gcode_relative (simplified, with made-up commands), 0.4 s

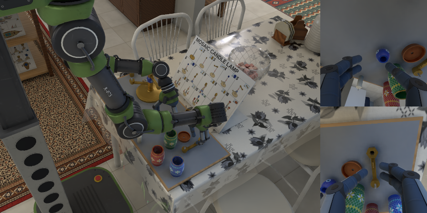R 519 -249 834, 0 0 -100, 3 -100 0, 23, tips 0 -21 145, 12 20 147, -12 20 146. L 453 -85 844, -23 -9 -97, 40 -92 -1, 49, tips 0 33 145, 12 -32 147, -12 -33 147. Base. Camera -96 -844 1892, 39 57 -72, 84 -54 3

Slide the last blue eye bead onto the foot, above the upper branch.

T1 G91 G1 X0.0 Y0.0 Z0.0 A0.0 B0.0 C0.0 S23.3
T2 G91 G1 X11.0 Y-12.2 Z-3.9 A-0.6 B0.4 C10.9 S49.2
